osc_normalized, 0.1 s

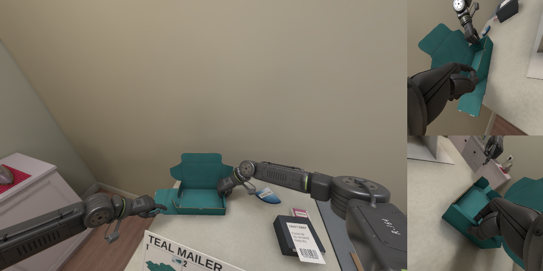R 505 -136 852, 0 1 -100, 8 100 1, 0, tips 14 29 104, 14 44 105, 5 37 53, -8 35 47, -18 35 43. L 429 165 894, 7 -11 -99, -51 85 -13, 0, tips 27 -65 79, 24 -92 102, 4 -34 54, -9 -31 49, -19 -32 46. Base. Camera 142 -8 1449, 83 -8 -56, -10 -100 0

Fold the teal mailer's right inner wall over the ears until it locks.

[0.007, 0.005, 0.000, -0.001, -0.003, 0.050, 0.99, 0.000, 0.000, 0.000, 0.000, 0.000, 0.000, 0.000, 0.000, 0.000, 0.000, 0.000, 0.000, 0.000, 0.000, 0.000, 0.000, 0.000, 0.000, 0.000, 0.000, 0.000, 1.00, 0.000, 0.000, 0.000, 0.000, 0.000, 0.000, 0.000, 0.000, 0.000, 0.000, 0.000, 0.000, 0.000, 0.000, 0.000, 0.000, 0.000, 0.000]
